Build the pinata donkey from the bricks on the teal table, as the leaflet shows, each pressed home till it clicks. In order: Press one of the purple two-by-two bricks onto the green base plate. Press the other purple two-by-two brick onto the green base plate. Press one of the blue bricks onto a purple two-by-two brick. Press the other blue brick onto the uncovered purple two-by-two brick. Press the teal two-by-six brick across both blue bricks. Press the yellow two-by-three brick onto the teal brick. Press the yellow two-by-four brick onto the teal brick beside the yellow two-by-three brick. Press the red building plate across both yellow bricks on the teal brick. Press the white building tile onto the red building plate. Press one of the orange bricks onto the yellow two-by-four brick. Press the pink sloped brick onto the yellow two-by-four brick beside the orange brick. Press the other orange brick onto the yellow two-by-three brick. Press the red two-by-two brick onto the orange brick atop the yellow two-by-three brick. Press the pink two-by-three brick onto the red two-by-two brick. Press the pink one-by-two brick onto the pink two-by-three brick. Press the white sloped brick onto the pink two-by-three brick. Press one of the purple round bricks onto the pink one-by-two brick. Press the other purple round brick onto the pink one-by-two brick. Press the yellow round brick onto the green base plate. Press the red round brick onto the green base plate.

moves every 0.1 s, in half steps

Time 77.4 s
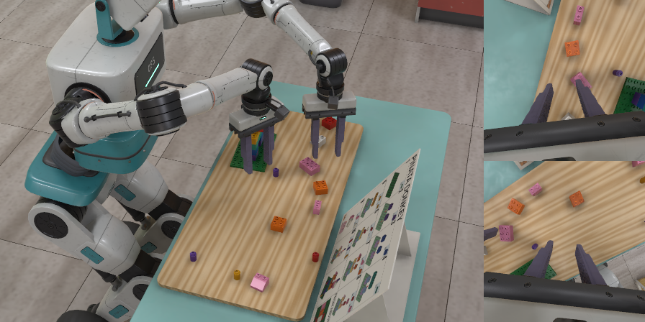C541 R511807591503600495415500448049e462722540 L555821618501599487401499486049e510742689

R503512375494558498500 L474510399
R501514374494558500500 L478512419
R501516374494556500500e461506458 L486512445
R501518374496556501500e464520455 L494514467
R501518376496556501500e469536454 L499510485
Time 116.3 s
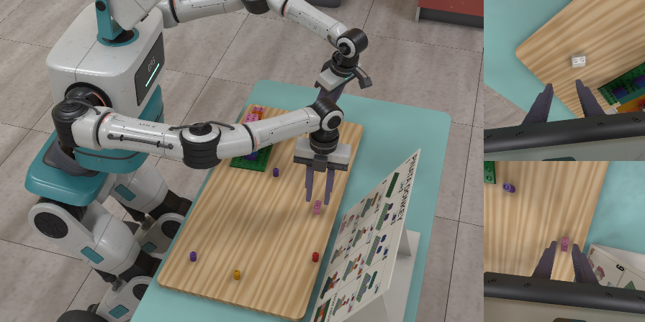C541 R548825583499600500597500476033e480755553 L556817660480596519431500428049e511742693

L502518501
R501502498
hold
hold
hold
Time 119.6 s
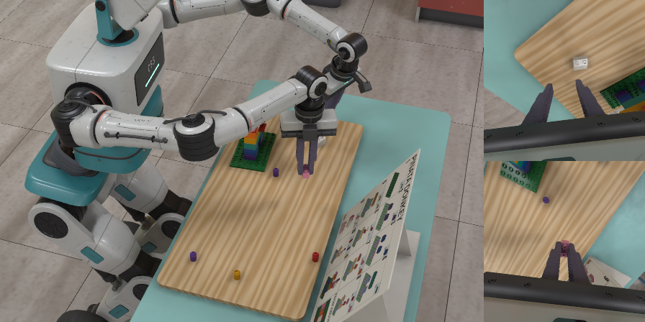C541 R538808595501600500599499513014e477746551 L556819660480596519431500428049e511743693

R430442591499422502500
R428448590499420502500
R430454591501420503500
R430460591501422503500
R433464590500424500500
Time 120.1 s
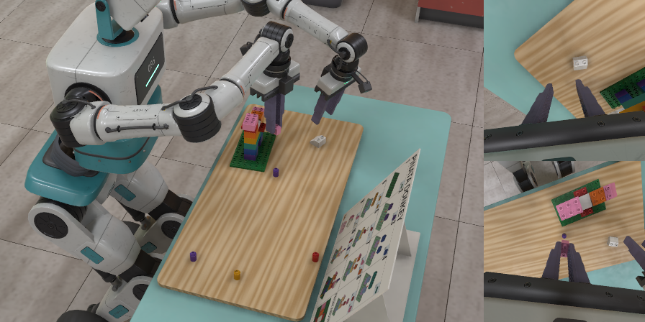C541 R519794619500600500563500577014e478738558 L556819660480596519431500428049e511744693

R438474579500432500500
R450486564501444503500
R467502542501464503500
R484516524502482501500
R494518511500492500500
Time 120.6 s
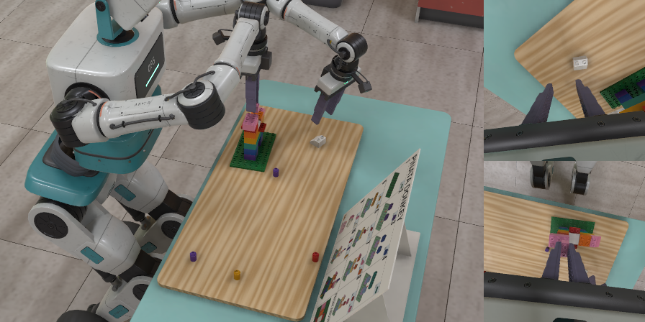C541 R507792634500600500524500597014e480738565 L556819660480596519431500428049e511743693

R499512502500498500500
R500506500
R501504498
hold
hold
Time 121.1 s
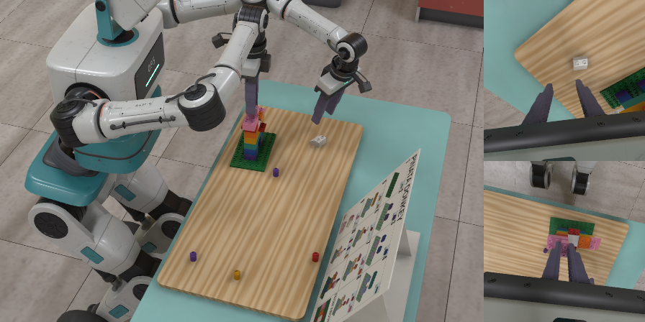C541 R507793634500600500523500597014e480739565 L556819660480596519431500428049e511743693

hold
R498504499
R498508499
R498508499
R500506500
R500506500
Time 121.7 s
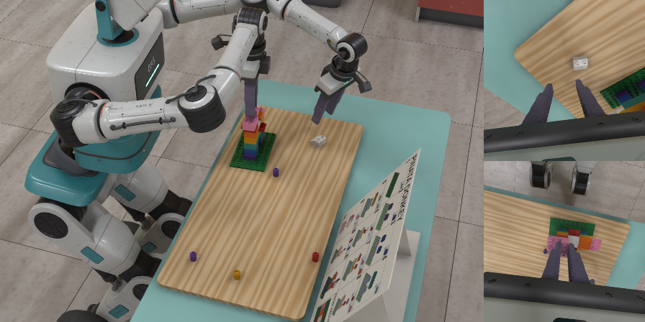C541 R507795634500600500523500597014e480739565 L556819660480596519431500428049e511743693

R500508500
hold
hold
R499516497
R497524497
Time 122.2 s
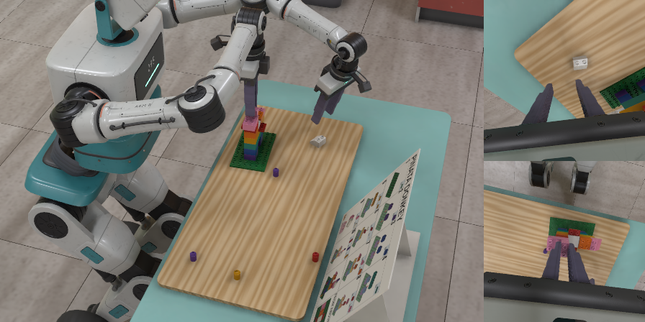C541 R507795634501600500523499597014e480739565 L556819660480596519431500428049e511743693

hold
R497524497
hold
hold
R498508499 L499500485
R498502499 L494502467
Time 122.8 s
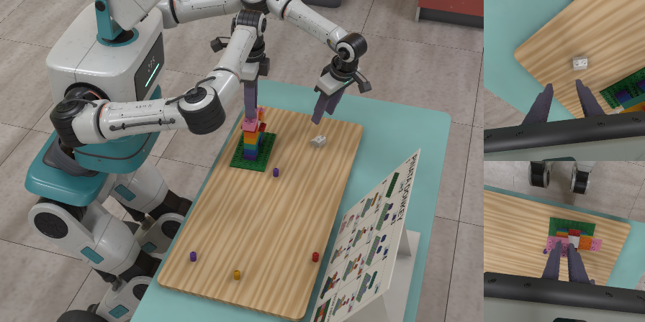C541 R507796634501600500523499597014e480740564 L556819659480596519431500428049e511744692

L489508450
R498500499499500502510 L486516447
L488520460
L493520477
L499514491
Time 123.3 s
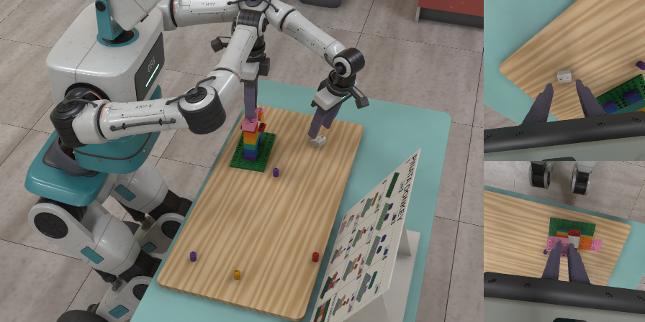C541 R507796634501600500523500597022e480740564 L553823648480596519431500428049e511747684

L501508498
hold
R500498500
R500482500
R496464492
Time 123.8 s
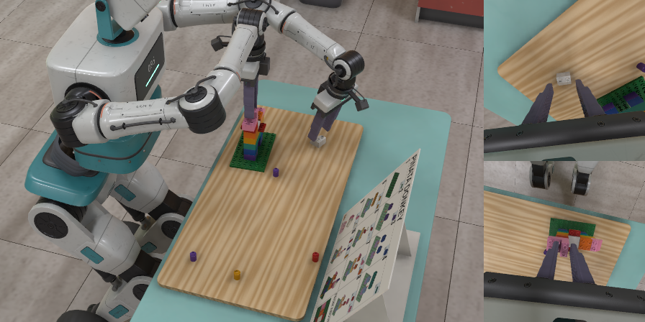C541 R506794634500600500523500597024e480739565 L554824648480596519431500428049e511748684

R484458459
R472464424500500500509
R464480398e458484402
R459494388e442478393
R454504384e434492392
